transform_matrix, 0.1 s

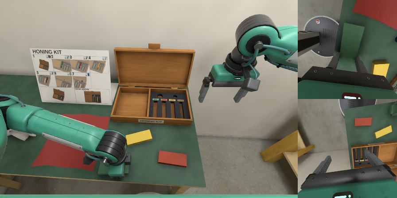R 442 -236 1088, 0 0 -100, 0 100 0, 110. L 300 108 825, 0 0 -100, 100 1 0, 50. Base. Head 0 48. Camera 133 -1 1436, 66 0 -75, 0 -100 0
right matrix: -1.000 0.000 -0.003 0.442 0.000 1.000 0.000 -0.236 0.003 0.000 -1.000 1.088; gripper: 0.110
left matrix: -0.012 1.000 -0.004 0.300 1.000 0.012 -0.004 0.108 -0.004 -0.004 -1.000 0.825; gripper: 0.050
base: 0.000 0.000 0.000
head: 0.000 0.846

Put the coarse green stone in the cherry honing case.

right matrix: -1.000 0.000 -0.001 0.442 0.000 1.000 0.000 -0.236 0.001 0.000 -1.000 1.088
left matrix: -0.056 0.998 -0.031 0.308 0.998 0.056 -0.022 0.105 -0.020 -0.032 -0.999 0.859; gripper: 0.040
